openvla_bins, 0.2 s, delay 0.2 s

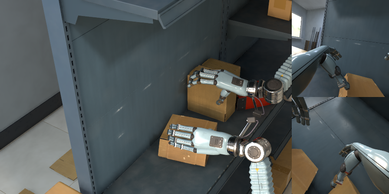R 220 -16 1617, -47 42 78, -82 -52 -22, 108, tips 16 23 126, 25 155 128, 7 155 127, -11 156 123, -28 156 103. L 151 121 1476, -20 2 98, 97 18 19, 108, tips 17 -25 126, 25 -155 128, 6 -155 127, -11 -156 123, -28 -156 103. Camera 1124, -5 -81 -58

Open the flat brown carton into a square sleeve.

131 127 124 128 128 128 255 128 128 128 128 128 128 128 128 128 128 128 128 128 128 128 132 122 126 128 128 128 255 128 128 128 128 128 128 128 128 128 128 128 128 128 128 128
